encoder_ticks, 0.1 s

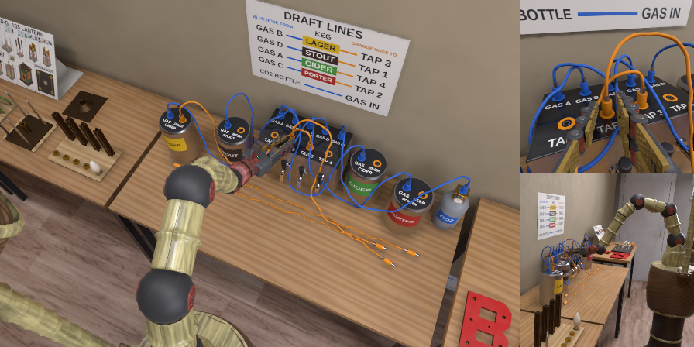R joints -15 23 47 82 -137 54 -19, 814 48 1014, 91 -33 -25, -34 -94 1, 28. Torso joints 256. Base. Camera -8 -294 2242, 46 26 -85, 41 -91 -6
1882,2306,2585,2981,484,2661,1827,28,256,0,0,2048

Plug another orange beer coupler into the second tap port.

1833,2227,2575,3069,610,2655,1777,32,256,0,0,2048
